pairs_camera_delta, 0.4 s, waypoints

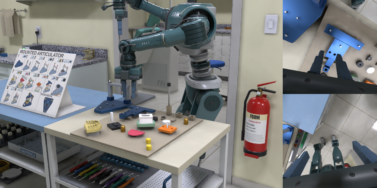R -119 -346 1799, 2 96 26, -8 -26 96, 110. L -53 4 1403, 1 96 27, 94 8 -34, 30. Base. Camera 1332, -2 -96 -26

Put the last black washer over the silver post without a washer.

R: position x=+0 y=+0 z=+0 rotation rx=+0.0 ry=+0.0 rz=+0.0 | L: position x=+52 y=+43 z=-65 rotation rx=-0.2 ry=-1.0 rz=-0.3 | base forward=+0 left=+0 turn_left=+0.0
